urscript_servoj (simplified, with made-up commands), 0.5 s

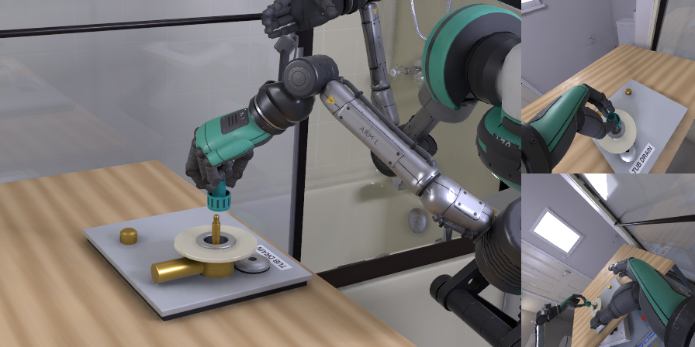R joints 14 33 71 137 -84 93 -101, 344 -364 326, 50 86 -13, 85 -51 -11, 96, tips 15 -12 123, 21 106 124, 4 106 125, -13 107 122, -28 104 102. L joints 78 22 -46 91 57 -80 45, 606 -16 162, -10 -40 -91, -97 25 0, 12, tips 15 -32 125, 23 -61 125, 6 -59 126, -10 -41 58, -22 -41 53. Torso joints 175. Camera 967 1064 588, -34 -87 -34, -94 35 4
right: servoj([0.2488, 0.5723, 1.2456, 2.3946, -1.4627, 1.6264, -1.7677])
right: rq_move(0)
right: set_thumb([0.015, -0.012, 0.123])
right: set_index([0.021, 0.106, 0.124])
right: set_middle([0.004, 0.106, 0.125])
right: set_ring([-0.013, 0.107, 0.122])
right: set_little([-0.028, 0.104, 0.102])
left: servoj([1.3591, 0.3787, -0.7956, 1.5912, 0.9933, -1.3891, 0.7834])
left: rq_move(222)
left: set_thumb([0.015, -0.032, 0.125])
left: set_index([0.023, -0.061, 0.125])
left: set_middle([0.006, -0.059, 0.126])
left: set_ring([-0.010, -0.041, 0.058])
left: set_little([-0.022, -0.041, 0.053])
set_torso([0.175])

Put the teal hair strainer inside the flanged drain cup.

left: servoj([1.3568, 0.3776, -0.8062, 1.5872, 0.9798, -1.3886, 0.7827])
left: rq_move(255)
left: set_thumb([0.016, -0.039, 0.123])
left: set_index([0.023, -0.057, 0.124])
left: set_middle([0.006, -0.055, 0.124])
left: set_ring([-0.010, -0.042, 0.058])
left: set_little([-0.021, -0.041, 0.053])
